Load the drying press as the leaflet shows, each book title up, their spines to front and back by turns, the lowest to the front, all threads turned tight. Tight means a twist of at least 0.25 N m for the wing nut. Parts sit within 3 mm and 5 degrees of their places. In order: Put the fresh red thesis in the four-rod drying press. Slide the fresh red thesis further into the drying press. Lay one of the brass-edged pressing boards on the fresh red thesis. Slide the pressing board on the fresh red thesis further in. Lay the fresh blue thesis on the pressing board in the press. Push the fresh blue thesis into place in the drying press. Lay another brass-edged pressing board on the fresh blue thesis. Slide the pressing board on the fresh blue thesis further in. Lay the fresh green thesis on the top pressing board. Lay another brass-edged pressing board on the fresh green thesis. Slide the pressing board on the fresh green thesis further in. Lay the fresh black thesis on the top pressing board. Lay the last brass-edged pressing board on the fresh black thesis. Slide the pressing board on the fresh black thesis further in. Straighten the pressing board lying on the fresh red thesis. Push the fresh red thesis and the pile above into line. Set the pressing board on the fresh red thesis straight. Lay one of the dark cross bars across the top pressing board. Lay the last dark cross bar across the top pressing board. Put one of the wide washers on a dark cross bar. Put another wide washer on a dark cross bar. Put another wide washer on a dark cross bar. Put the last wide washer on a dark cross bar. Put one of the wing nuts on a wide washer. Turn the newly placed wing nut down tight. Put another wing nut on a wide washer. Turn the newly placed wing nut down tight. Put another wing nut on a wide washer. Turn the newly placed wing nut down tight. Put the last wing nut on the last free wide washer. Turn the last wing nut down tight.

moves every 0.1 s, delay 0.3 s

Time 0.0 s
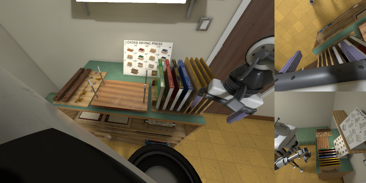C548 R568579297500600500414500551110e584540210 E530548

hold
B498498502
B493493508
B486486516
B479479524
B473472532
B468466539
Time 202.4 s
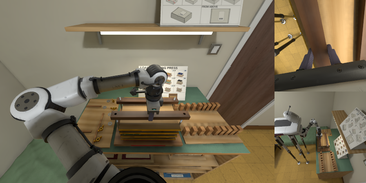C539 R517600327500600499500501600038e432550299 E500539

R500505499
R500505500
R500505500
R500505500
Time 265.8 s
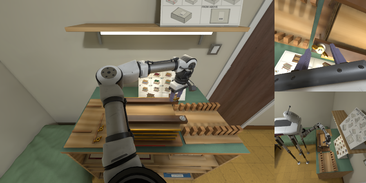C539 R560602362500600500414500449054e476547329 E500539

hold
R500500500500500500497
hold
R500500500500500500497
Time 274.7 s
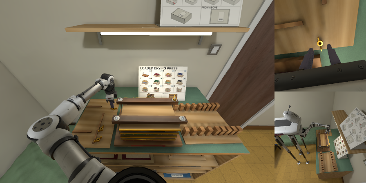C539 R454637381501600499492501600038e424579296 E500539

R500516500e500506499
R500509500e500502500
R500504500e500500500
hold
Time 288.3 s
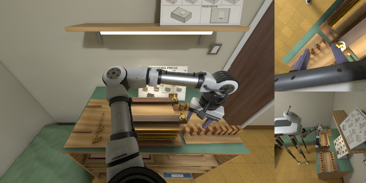C539 R570601317500600500413501550060e480548331 E500539

R501501535500485500500e501497499
R498501519500490501500
R489500499
R489499491
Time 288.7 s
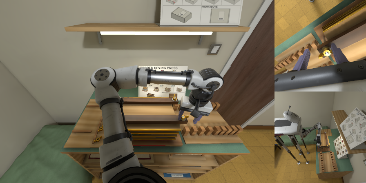C539 R562601324501600499404501529060e472548328 E500539

R494499495
hold
hold
hold
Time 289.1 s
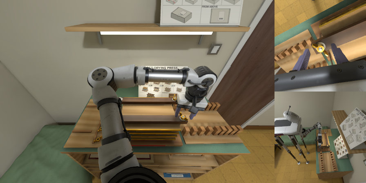C539 R560601327500600499402500520060e470547327 E500539

R500500500500500500497
hold
hold
hold
R500500500500500500497
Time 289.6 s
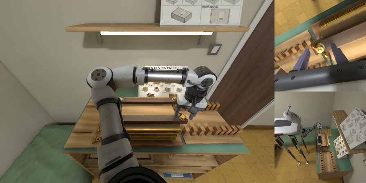C539 R560601327500600499402500521060e469547327 E500539

hold
R501500500500500500497
hold
R500500500500500500497
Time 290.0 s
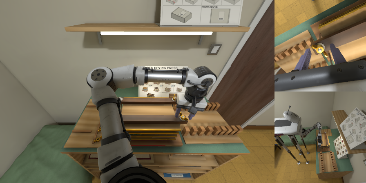C539 R560601327500600499402500520054e469547327 E500539

hold
R500500500500500500497
hold
R500500500500500500497
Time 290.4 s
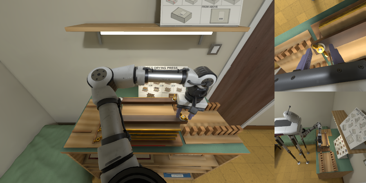C539 R560601327500600499402500520048e469547327 E500539

hold
R500500500500500500497
hold
R500500500500500500497
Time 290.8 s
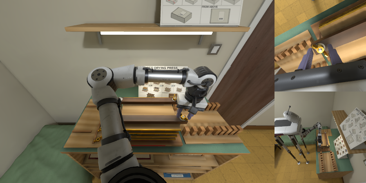C539 R560601327500600499402500520042e469547327 E500539

hold
R500500500500500500497
hold
R500500500500500500497
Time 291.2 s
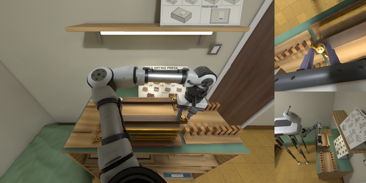C539 R560601327500600499402500520036e469547327 E500539

hold
R500500500500500500497
hold
R500500500500500500497
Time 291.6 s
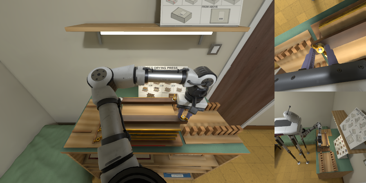C539 R560601327500600499402500520030e469547327 E500539

hold
R500500500500500500497
hold
R500500500500500500497
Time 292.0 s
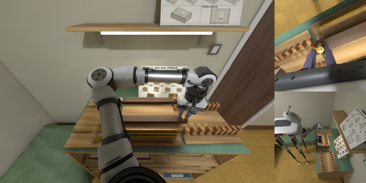C539 R560601327500600499402500520024e469547327 E500539

hold
R500500500500500500497
R500500500500500500497
R500500500500505500497
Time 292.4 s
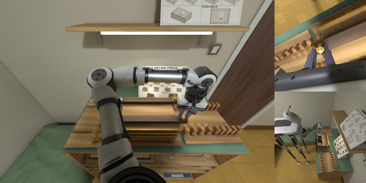C539 R560601327500600499402500520021e469547327 E500539

R500500500500515500500
R500500500500523500497
R500500500500526500500
R500500500500527500500e499508503
R500500500500527500500
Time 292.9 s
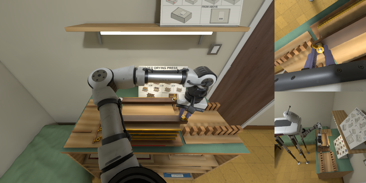C539 R560601327500600499406500533021e469549327 E500539

R500500500500526500500
R500500500500526500500
R500500500500526500500
R500500500500526500500
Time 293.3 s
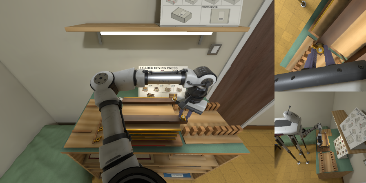C539 R560601327500600499424500565021e470552329 E500539

R500500500500526500500e502506502
R500500500500527501500
R499500500500527501500
R499500500500527500500e499498499
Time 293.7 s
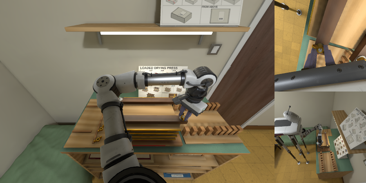C539 R560601327500600499452500588021e471557331 E500539

R499500500500526500500e498491497
R500500500500526500500
R500500500500526501500
R499500500500527501500e502506502
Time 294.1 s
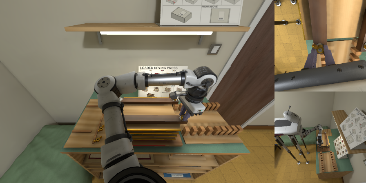C539 R560601327500600500488500599021e471559331 E500539

R499500500499527500500e500498499
R499500500499527500500e498491497
R499500500500526500500
R499500500500526501500
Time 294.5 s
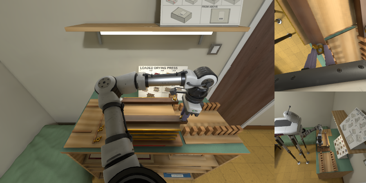C539 R560601327499600500524500597021e471559331 E500539

R500500500500527501500e502505502
R500500500500527501500
R500500500500527500500e498492497
R499500500500527500500e498491497
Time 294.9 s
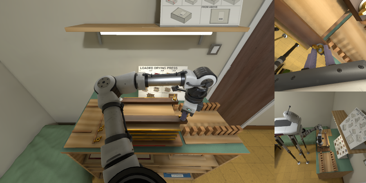C539 R560602327499600500557501582021e471559331 E500539

R499500500500527500500
R499500500500526500500
R500500500500526501500e501506502
R500500500500527501500e500496499
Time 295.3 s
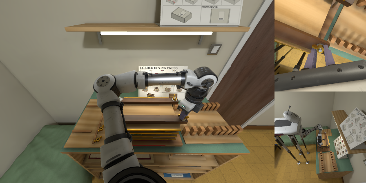C539 R560602327499600500583500555021e471557331 E500539

R500500500500527500500e499491497
R499500500500527500500
R499500500500527500500e500505501
R500500500500527501500
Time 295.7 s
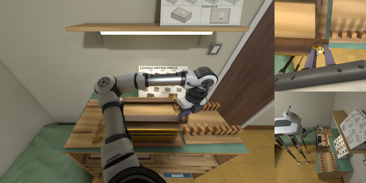C539 R560601327499600501598501522021e471558331 E500539

R500500500500527501500e499499500
R500500500500527500500e498491497
R499500500500527500500
R499500500500527500500e500502500
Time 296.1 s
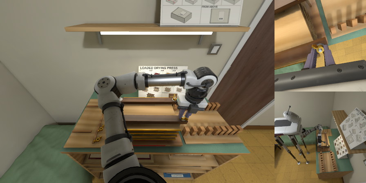C539 R560602327499600501599501485021e471559331 E500539

R500500500500528500500
R500500500500492500497
R500500499500484500497
R500500500500492500497
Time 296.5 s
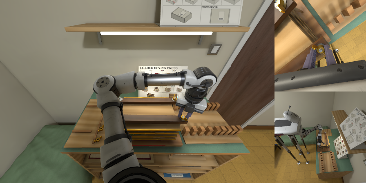C539 R560602327500600501589500453027e470558330 E500539

R500500500500504500497
R500500500500503500497
hold
R500500500500501500497
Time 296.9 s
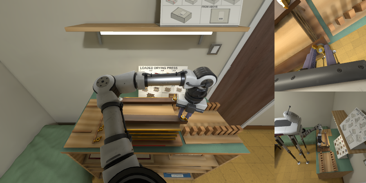C539 R560602327500600501594500465025e470557331 E500539

R500500500500501500490
R500500500500501500490
R500500500500503500490
R500500500500508500500
R500500500500513500500
R500500500500499500500
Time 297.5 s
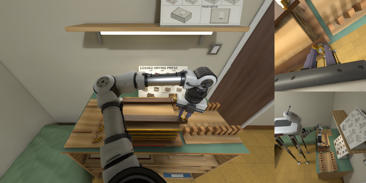C539 R560602327500600501593500464022e471558331 E500539

hold
hold
R500500501500503500490
R500500500500503500490
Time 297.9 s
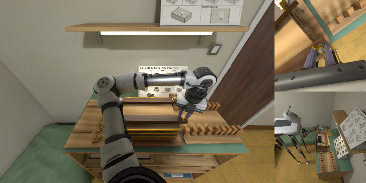C539 R560602327500600501593500463022e471558331 E500539

R500500500500502500523
hold
hold
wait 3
R500498500
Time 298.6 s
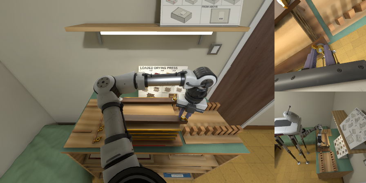C539 R560602327500600501594500466022e471558331 E500539

R500487500e500491498
R497476501500499500500e500486496
R483472502500490500500e486484490
R468476503500480500500e470486483
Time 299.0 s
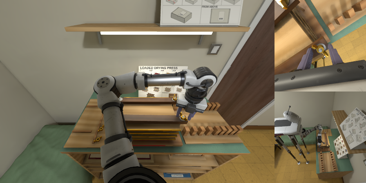C539 R560601327500600501593500464044e471559331 E500539

R453486504500471500500e456491476
R447495505499467500500e449497471
R444500505499465499500e448500466
R444501505499465500500e450500462
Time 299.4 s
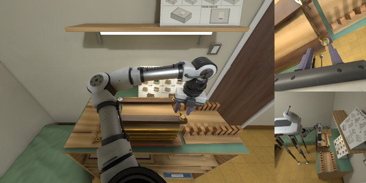C539 R553592328500600501597500476044e465553327 E500539

R443501505499465500500e453500458
R443501505499465500496e457501456
R441501506500465500500e460502453
R439501506500465501491e463503451
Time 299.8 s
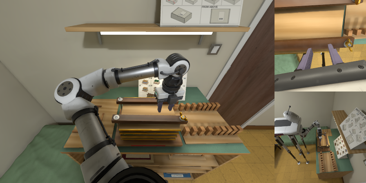C539 R531590330501600500597499524044e444552313 E500539

R436501506499465501500e467502448
R434501506499465501485e471503447
R432501506500465501500e478491442
R432500507500465501494e485485443
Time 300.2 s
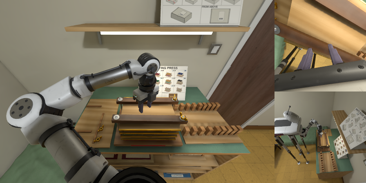C539 R508591332501600500574499567044e428553294 E500539

R432500507500465501500e490488450
R435502507500465500497e492497460
R441509507500465500500e494501469
R449519507500465501500e496503478
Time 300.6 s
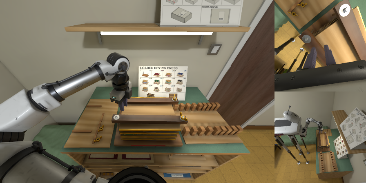C539 R480591335501600499533500594023e418551272 E500539

R461532507500465501500e497506487
R471541508500465501500e496510493
R478548508500465501500e496513498
R481551508500466501500e496515501
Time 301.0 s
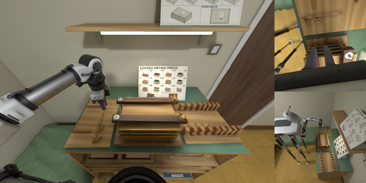C539 R456595337501600499484501599020e415551258 E500539

R487554506500468501500e496516502
R493553504500471500500e496518504
R499544501500477500500e497516504
R501532500501484500500e498512502
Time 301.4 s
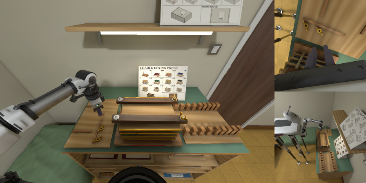C539 R446613340501600499439501579020e414556256 E500539

R501517500501492501500e499507501
Re500502502
hold
hold
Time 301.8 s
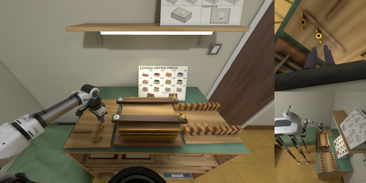C539 R444631341501600499416502554020e413562258 E500539

hold
R500510500
R500519500
R500525500
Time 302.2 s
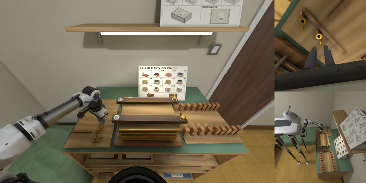C539 R444633342500600499415501552020e412563258 E500539

R500523501500501500500
R500519500
R500514500
R500508500
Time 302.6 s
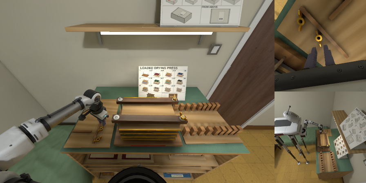C539 R444639341500600499415501552020e412566258 E500539

R500503500
hold
R500500500500500500480
hold
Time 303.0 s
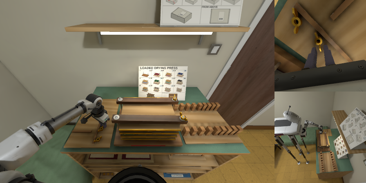C539 R444646342501600499415501553020e412570259 E500539

hold
hold
hold
hold
hold
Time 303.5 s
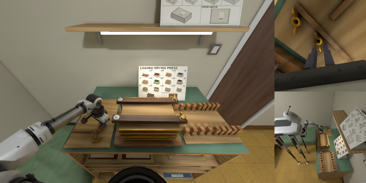C539 R444646342500600499415501553012e412570259 E500539

hold
R500488500e501490499
R500474500500499500500e502483498
R500457500500497500500e503476496
R500446500500494500500e504473494
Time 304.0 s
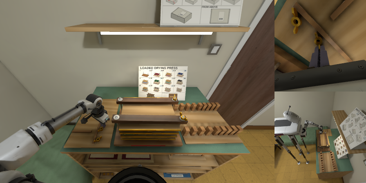C539 R444646342501600499415501553003e412570259 E500539

R500437501500491500500e506469495
R502435502500488499500e508467498
R506439507500481499500e510467504
R509447513500474500500e509477513
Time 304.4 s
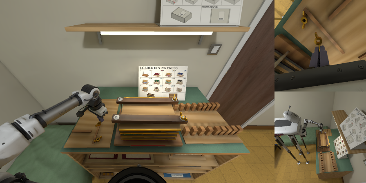C539 R444627342500600500412500548003e413561258 E500539

R512460517499469500500e507488520
R513469519499467500500
R513474519500466500500e508490523
R514475520500466501500e507495523
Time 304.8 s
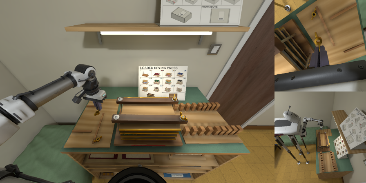C539 R447603345501600500402501521003e416549259 E500539

R516479522500467500500e510491525
R519484526500467500500e512493530
R524493532500469500500e513500536
R528503536500472500500
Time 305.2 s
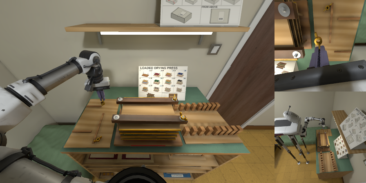C539 R452593353501600499403501474003e419546268 E500539

R524507532500478500500
R518505523501484501500
R509503511501491500500
hold
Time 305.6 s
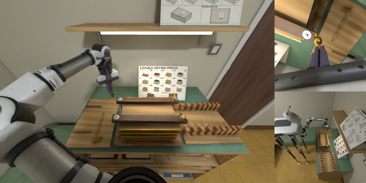C539 R462591366501600499422500437003e425544283 E500539

hold
hold
hold
R501500499
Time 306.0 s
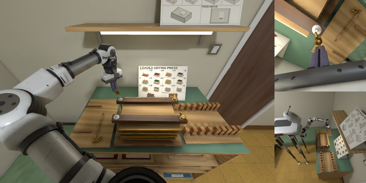C539 R466592370501600499430501429003e428544289 E500539

R502501498
R504502497
R504502497
R504502497
R504502496
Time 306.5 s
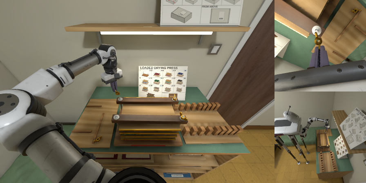C539 R466592370501600499430501429003e428544288 E500539

R504502496
R504501496
R504501497
R504502497e498504500
